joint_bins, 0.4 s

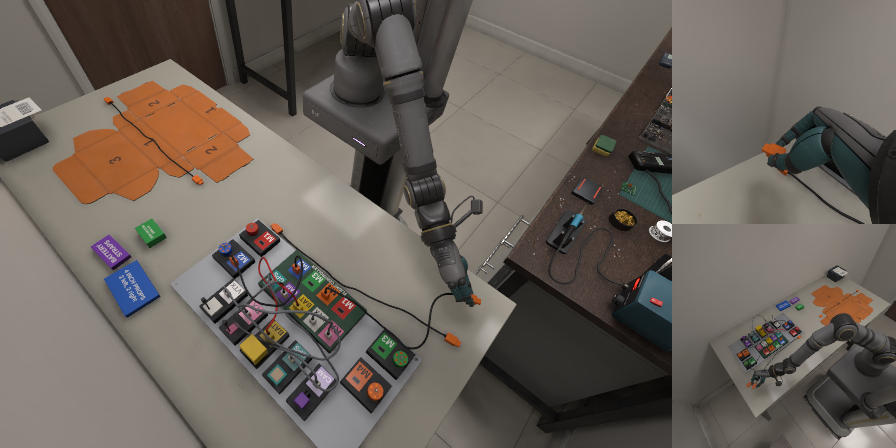R joints -42 51 18 95 -2 -28 29, 359 539 92, -11 66 -74, 86 44 26, 5, tips 12 26 105, 13 51 106, 6 37 54. Torso joints 581. Base. Camera 748 511 696, -45 -36 -82, -67 74 5

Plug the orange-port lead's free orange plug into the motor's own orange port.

137 167 145 108 100 135 139 0 129 130 127 128 126 127 128 128 128 128 128 128 128
